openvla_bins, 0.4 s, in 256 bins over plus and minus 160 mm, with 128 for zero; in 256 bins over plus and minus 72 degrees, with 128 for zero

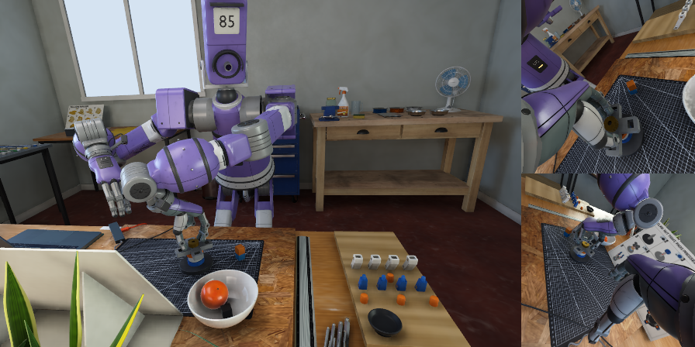R -395 85 778, 4 95 32, 63 22 -74, 96, tips 15 -12 123, 21 106 124, 4 106 125, -13 107 122. L -178 177 729, 5 95 31, -63 27 -73, 39, tips 15 -20 124, 23 -74 126, 6 -74 125, -10 -40 66. Base. Camera 479, -4 -95 -32

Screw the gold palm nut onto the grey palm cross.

128 128 128 128 128 128 255 128 128 128 128 128 128 128 128 128 128 128 128 128 128 128 125 60 105 103 128 128 128 128 128 128 128 128 128 128 128 128 128 128 128
